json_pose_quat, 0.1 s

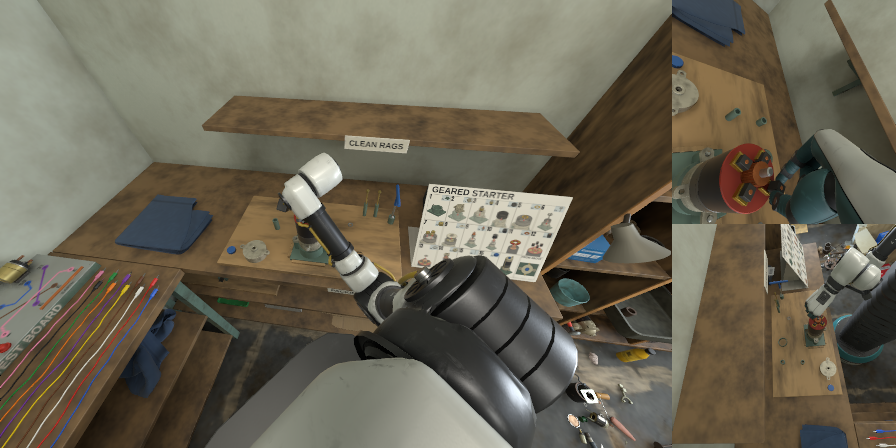R 457 -339 239, -2 -25 -97, 100 -9 0, 2, tips 15 34 124, 16 56 126, 7 45 65, -10 42 58, -21 42 52. Base. Head -43 49. Camera 50 -57 725, 48 -44 -76, -68 -74 0
{"arm": {"position": [0.457, -0.339, 0.239], "rotation": [0.086, 0.731, 0.671, -0.093], "gripper": 0.002, "thumb": [0.015, 0.034, 0.124], "index": [0.016, 0.056, 0.126], "middle": [0.007, 0.045, 0.065], "ring": [-0.010, 0.042, 0.058], "little": [-0.021, 0.042, 0.052]}, "base": [0.000, 0.000, 0.000], "head": [-0.745, 0.861]}

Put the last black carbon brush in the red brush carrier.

{"arm": {"position": [0.457, -0.337, 0.239], "rotation": [0.080, 0.732, 0.668, -0.105], "gripper": 0.001, "thumb": [0.016, 0.041, 0.122], "index": [0.017, 0.049, 0.123], "little": [-0.021, 0.041, 0.053]}}
